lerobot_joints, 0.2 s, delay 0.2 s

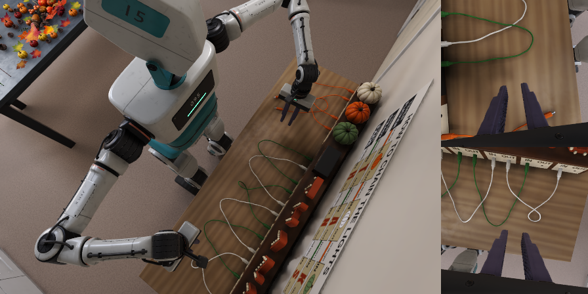R joints 128 80 -115 119 100 -95 39, 370 -371 231, 6 1 -100, 0 -100 -1, 26. L joints 103 68 -118 118 97 -62 -42, 385 247 92, 1 -27 -96, -100 -4 0, 25. Torso joints 382. Base. Camera 493 -247 1123, -25 22 -94, 82 57 -9
{"right_j1.pos": 127.8, "right_j2.pos": 79.9, "right_j3.pos": -114.7, "right_j4.pos": 119.4, "right_j5.pos": 99.9, "right_j6.pos": -95.2, "right_j7.pos": 38.9, "right_grip.pos": 20, "left_j1.pos": 102.6, "left_j2.pos": 68.1, "left_j3.pos": -117.6, "left_j4.pos": 118.4, "left_j5.pos": 97.3, "left_j6.pos": -61.9, "left_j7.pos": -42.0, "left_grip.pos": 20, "t1.pos": 382.1, "forward.pos": 0.0, "left.pos": 0.0, "turn_left.pos": 0.0}

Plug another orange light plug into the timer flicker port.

{"right_j1.pos": 127.8, "right_j2.pos": 79.8, "right_j3.pos": -114.7, "right_j4.pos": 119.4, "right_j5.pos": 99.8, "right_j6.pos": -95.2, "right_j7.pos": 39.0, "right_grip.pos": 20, "left_j1.pos": 101.2, "left_j2.pos": 78.7, "left_j3.pos": -116.7, "left_j4.pos": 117.3, "left_j5.pos": 100.6, "left_j6.pos": -73.4, "left_j7.pos": -86.3, "left_grip.pos": 20, "t1.pos": 382.1, "forward.pos": 0.1, "left.pos": 0.0, "turn_left.pos": 0.0}
